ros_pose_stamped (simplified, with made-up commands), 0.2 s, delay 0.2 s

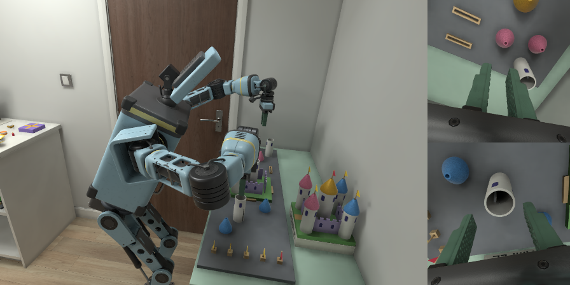R 406 -223 1025, 0 -1 -100, 14 99 -1, 58. L 577 285 1113, 0 0 -100, -2 100 0, 19. Base. Camera 258 -1063 1570, 4 92 -40, 100 -2 5
right_pose: {position: {x: 0.4063, y: -0.2229, z: 1.0247}, orientation: {x: 0.071, y: 0.997, z: -0.003, w: 0.001}}
right_gripper: {position: 0.0579}
left_pose: {position: {x: 0.5765, y: 0.2852, z: 1.1130}, orientation: {x: -0.009, y: 1.000, z: 0.000, w: 0.002}}
left_gripper: {position: 0.0195}
base: {forward: 0.0000, left: 0.0000, turn_left: 0.000}

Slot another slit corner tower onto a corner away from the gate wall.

right_pose: {position: {x: 0.4071, y: -0.2219, z: 0.9897}, orientation: {x: 0.067, y: 0.998, z: 0.001, w: 0.001}}
right_gripper: {position: 0.0539}
left_pose: {position: {x: 0.5765, y: 0.2851, z: 1.1130}, orientation: {x: -0.009, y: 1.000, z: 0.000, w: 0.002}}
